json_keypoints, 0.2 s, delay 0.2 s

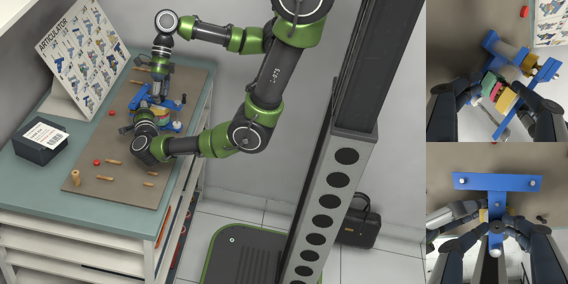R 456 -86 994, 0 -1 -100, 2 -100 1, 22, tips 0 -21 145, 12 17 146, -12 20 146. L 474 -42 929, 13 -81 -57, 43 -48 77, 50, tips 0 34 145, 12 -33 146, -12 -33 146. Base. Camera 102 1089 1947, 10 -72 -68, -97 -21 8
{"right": {"points": [455.4, -84.3, 1113.9, 455.3, -64.8, 993.6, 456.3, -107.0, 994.2], "thumb": [0.0, -21.0, 144.7], "index": [11.5, 17.0, 145.8], "middle": [-11.5, 19.8, 146.4]}, "left": {"points": [458.8, 54.6, 998.3, 489.1, -59.0, 956.0, 459.5, -25.7, 902.6], "thumb": [0.0, 34.0, 145.4], "index": [11.5, -32.7, 146.5], "middle": [-11.5, -32.5, 146.1]}, "base": [0.0, 0.0, 0.000]}

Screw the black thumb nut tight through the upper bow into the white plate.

{"right": {"points": [455.3, -84.7, 1115.4, 448.7, -74.4, 995.4, 462.2, -95.1, 995.4], "thumb": [0.0, -13.0, 142.6], "index": [11.5, 11.3, 144.6], "middle": [-11.5, 12.6, 144.8]}, "left": {"points": [458.9, 54.6, 998.3, 489.1, -59.0, 956.0, 459.6, -25.7, 902.6], "thumb": [0.0, 34.5, 145.2], "index": [11.5, -32.6, 146.7], "middle": [-11.5, -31.9, 146.0]}}
